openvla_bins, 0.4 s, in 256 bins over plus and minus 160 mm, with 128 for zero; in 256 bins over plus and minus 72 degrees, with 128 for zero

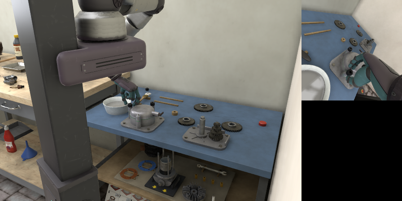R -99 10 1241, 1 92 38, 98 8 -20, 27, tips 14 25 124, 23 68 126, 7 68 125, -10 40 66, -22 39 60. Base. Camera 572, -1 -92 -38

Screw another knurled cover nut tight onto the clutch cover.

128 128 128 126 53 97 73 128 128 128 128 128 128 128 128 128 128 128 128 128 128 128 128 128 128
